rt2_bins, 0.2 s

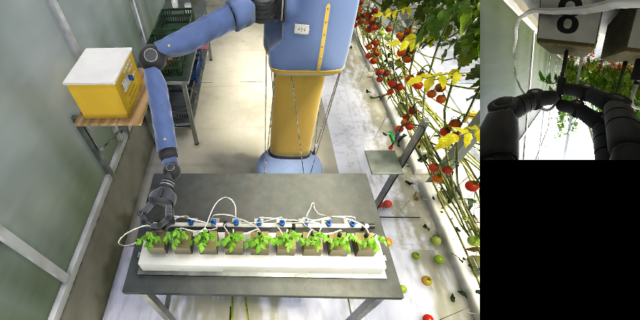R 999 -638 1004, 99 -10 -13, 10 99 -8, 1, tips 0 -15 159, 15 14 161, -15 4 160. Base. Camera 1513 -217 2056, -64 -8 -77, -7 100 -4

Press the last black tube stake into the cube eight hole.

0 129 126 133 127 140 128 255 128 128 128 128 128 128 128 128 128 128 128 128
